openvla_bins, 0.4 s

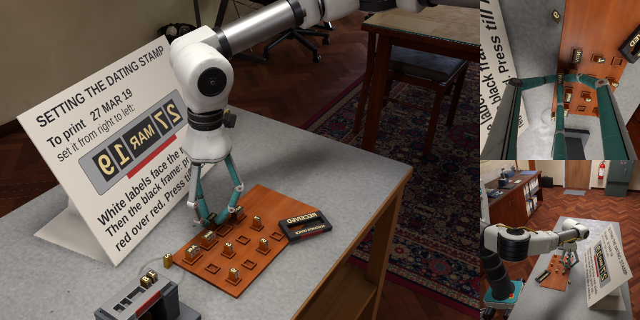R -57 109 959, 0 84 54, 53 46 -71, 13, tips 0 -14 200, 13 8 200, -9 5 200. Base. Camera 650, 0 -84 -55

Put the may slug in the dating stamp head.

128 128 128 128 128 128 0 128 135 126 121 123 125 130 127 127 128 128 128
